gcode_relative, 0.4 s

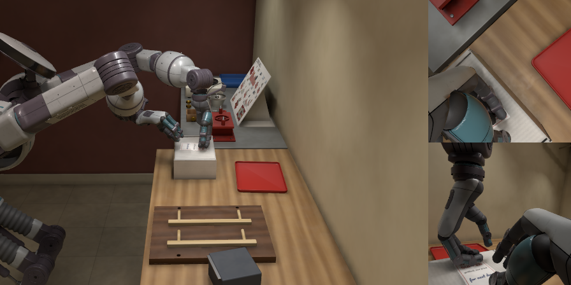R 706 61 129, 69 -13 -72, 46 -69 56, 16, tips 21 40 153, 30 76 155, 5 76 154. L 817 25 122, -9 -72 -69, -14 -68 72, 20, tips 22 -38 153, 30 -78 155, 6 -79 154. Base. Camera 740 -1707 866, 6 92 -40, 100 -6 3

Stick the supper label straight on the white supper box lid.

T1 G91 G1 X14.0 Y25.3 Z3.0 A-9.4 B1.5 C13.3 S16.1
T2 G91 G1 X0.2 Y0.0 Z2.7 A0.0 B0.0 C0.0 S26.2
